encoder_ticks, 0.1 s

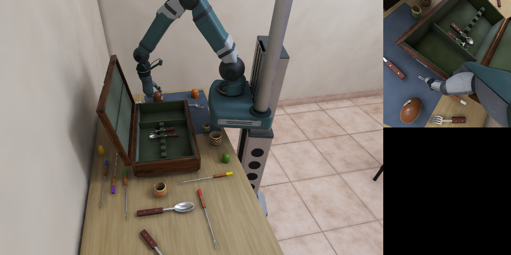R joints 9 27 116 38 -106, 464 -102 129, 4 -59 -80, -12 80 -59, 0, tips 64 35 115, 20 43 118, 5 40 64. Torso joints 699. Base. Camera 163 1047 842, 6 -78 -63, -100 -7 0
2152,2358,3372,2486,842,0,64,35,115,20,43,118,5,40,64,699,0,0,2048

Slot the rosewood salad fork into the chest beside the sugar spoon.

2210,2460,3229,2517,1009,0,65,36,114,20,43,118,5,40,63,699,0,0,2048
